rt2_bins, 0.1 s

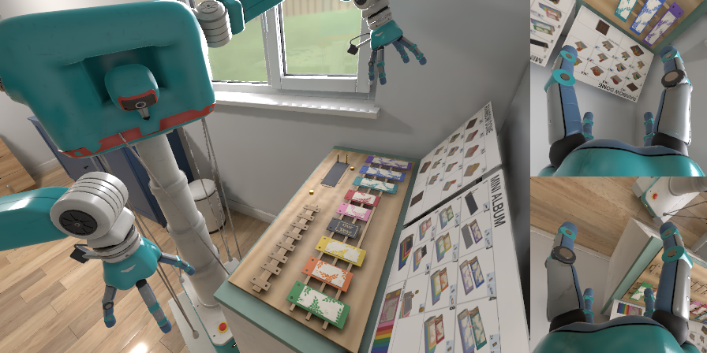R 456 -160 211, 0 0 -100, 0 100 0, 126, tips 0 -73 123, 72 0 123, 0 72 123, -72 0 123. L 415 631 419, 34 20 -92, -93 -6 -36, 126, tips 0 73 123, 73 0 123, 0 -73 123, -73 0 123. Base. Camera 814 -109 611, -70 44 -56, 60 79 -13

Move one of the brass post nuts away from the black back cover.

0 128 128 128 128 128 128 0 128 128 128 128 128 128 128 128 128 128 128 128 117 129 131 121 138 139 0 128 128 128 128 128 128 128 128 128 128 128 128 128 128 128
